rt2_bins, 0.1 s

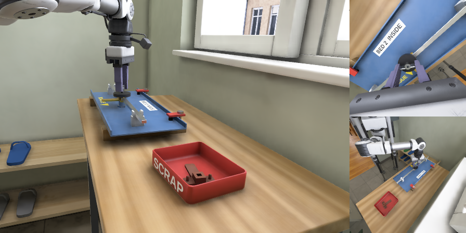R 652 228 66, 1 0 -100, -19 -98 0, 37. Camera 789 -559 213, 4 96 -29, 100 -3 5

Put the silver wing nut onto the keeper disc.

0 128 128 128 128 128 128 135
